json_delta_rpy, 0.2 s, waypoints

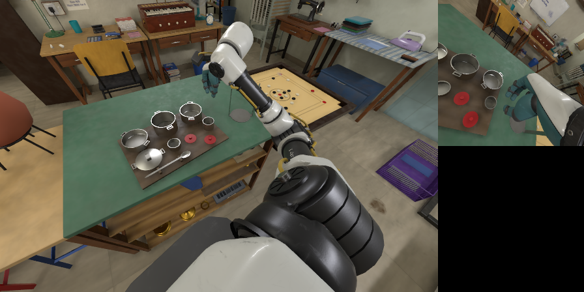R 472 -414 234, 0 1 -100, 97 -24 0, 17, tips 15 31 124, 24 63 125, 6 63 125, -10 40 67, -21 39 60. Base. Camera 69 -59 586, 43 -44 -79, -69 -73 3

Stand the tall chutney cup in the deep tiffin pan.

{"arm": {"position": {"x": 24.8, "y": 9.2, "z": -86.9}, "rotation": {"roll": -0.5, "pitch": 0.2, "yaw": -13.2}, "thumb": {"thumb_x": 0.0, "thumb_y": 0.4, "thumb_z": -0.3}, "middle": {"middle_x": 0.0, "middle_y": 0.1, "middle_z": 0.0}, "ring": {"ring_x": -0.1, "ring_y": 0.5, "ring_z": -0.5}, "little": {"little_x": -0.5, "little_y": 0.0, "little_z": 0.0}}, "base": {"forward": 0.3, "left": 0.2, "turn_left": 0.0}}
